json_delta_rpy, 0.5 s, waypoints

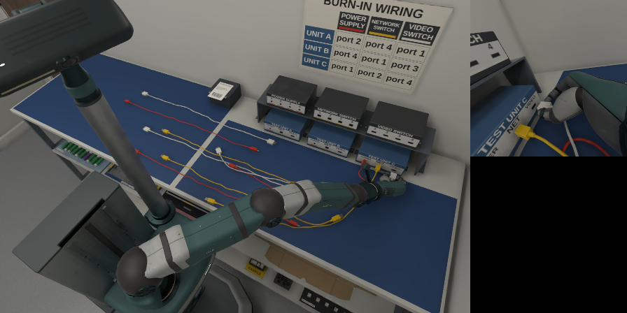R 539 722 891, -7 87 -49, 100 9 0, 7, tips 16 33 125, 15 64 126, 7 45 62. Base. Camera 431 -34 1819, -38 49 -78, 85 51 -10

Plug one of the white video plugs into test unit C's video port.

{"arm": {"position": {"x": -4.4, "y": 3.7, "z": -0.1}, "rotation": {"roll": 1.5, "pitch": -0.4, "yaw": 0.0}, "grip": 0.00, "thumb": {"thumb_x": 0.6, "thumb_y": 9.1, "thumb_z": -2.3}, "index": {"index_x": 0.9, "index_y": -7.9, "index_z": -2.0}, "middle": {"middle_x": 0.0, "middle_y": 0.0, "middle_z": 1.0}}}
